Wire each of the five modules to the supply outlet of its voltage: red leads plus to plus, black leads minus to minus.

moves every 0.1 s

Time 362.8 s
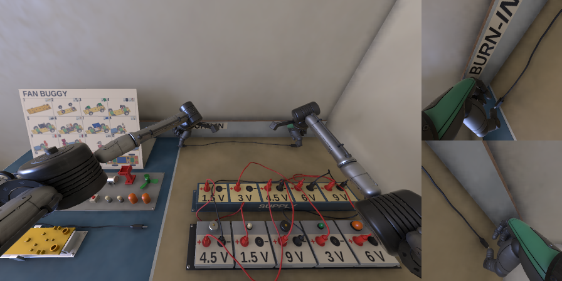C540 R595617381540591485508513599011t517528607i517566608m506543574r490540566l479539560e587579280 L466617378460590486505487401012t517472606i517434608m506456574r490460566l479461560e435563293 E500531

hold
R501506500 L500505500
R501512501 L500509500e501500499
R500515501 L500513499
R500513500 L501511500
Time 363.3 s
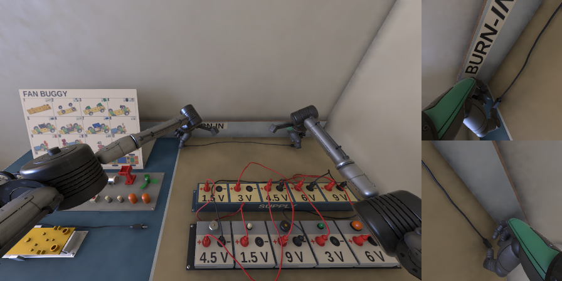C540 R595621381540590485508513599011t517528607i517566608m506543574r490540566l479539560e586580280 L466620378460590486505487401012t517472606i517434608m506456574r490460566l479461560e436563293 E500531

R499509500 L501510499500501499500
R498505500 L502505500
R498502500
hold
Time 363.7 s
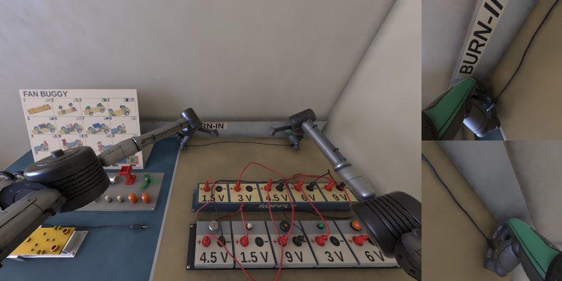C540 R595623381540591485508513599011t517528607i517566607m506543574r490540566l479539560e586580280 L466623379460591486504487401012t517472606i517434608m506456574r490460566l479461560e436564293 E500531

hold
hold
Rt500503500i500498501 Lt500498500i500503500
Rt500505500i500496501 Lt501495500i501505500
R500501500i500495500
